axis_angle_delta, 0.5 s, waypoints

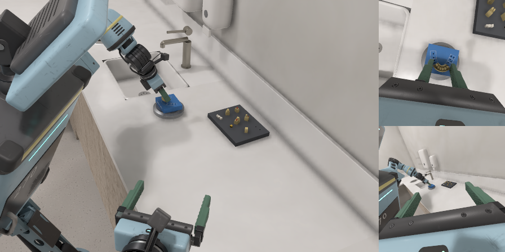R 489 -151 400, 3 100 -7, 100 -3 1, 110. L 252 632 77, 38 31 -87, 61 -79 -1, 41. Base. Camera 604 -612 917, -16 78 -61, 97 23 5

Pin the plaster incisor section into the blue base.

right position: 0.0 0.0 0.0
left position: 0.0 0.0 -0.8; rotation: 0.79 0.49 0.36 0.1; gripper: 3.1
base: 0.0 0.0 0.0
